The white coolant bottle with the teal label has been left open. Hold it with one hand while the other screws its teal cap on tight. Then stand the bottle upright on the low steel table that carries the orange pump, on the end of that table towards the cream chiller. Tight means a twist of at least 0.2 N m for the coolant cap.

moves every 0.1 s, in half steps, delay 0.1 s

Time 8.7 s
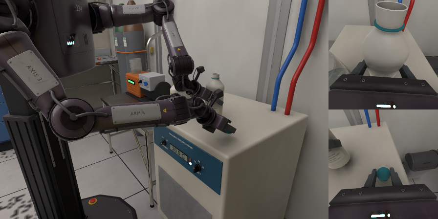C521 R561589419572557541549500413036e445546352 L558578466577553536542500409082e499480486

R455434493500492500500 L468496446500536500500e493498539
R453436492500492500500 L468496446500534500500e495490526
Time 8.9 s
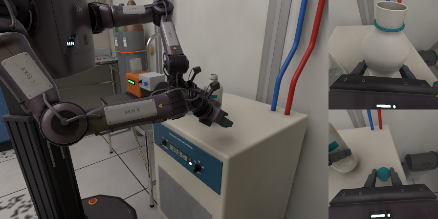C521 R557581418571557542551500414036e442547348 L555577460581553525530500404082e498480491

R451436491500492500500 L466496445500534500500e496480514
R451436491502492501500 L466496445498534499500e497466497
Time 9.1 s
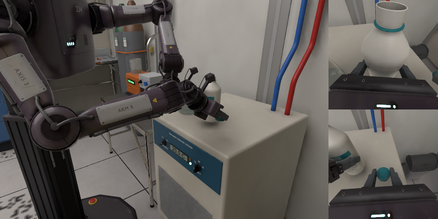C521 R552574418569557544554500416036e440548344 L552577454583553515517500401082e497479494

R451440491502492501500 L465498447500534500500e496470498
R451440491500492500500 L465496447500534500500e490498537
